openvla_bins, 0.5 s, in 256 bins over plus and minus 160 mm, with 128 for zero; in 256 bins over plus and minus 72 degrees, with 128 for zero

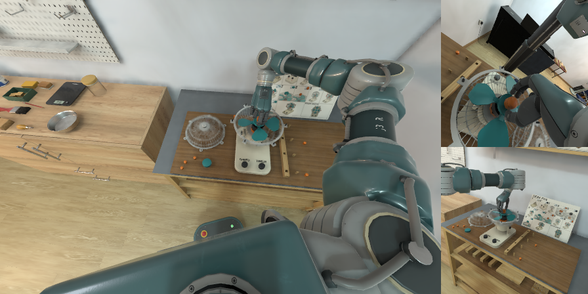R 177 -129 653, 0 49 87, -14 86 -49, 37, tips 15 20 124, 24 73 125, 6 73 125, -10 40 66, -21 39 60. Base. Head -14 60. Camera 722, 0 -49 -87

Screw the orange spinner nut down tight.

129 128 128 128 127 127 80 128 131 128 128 124 128 128 124 128 128 128 128 128 128 128 128 128 128 128 128
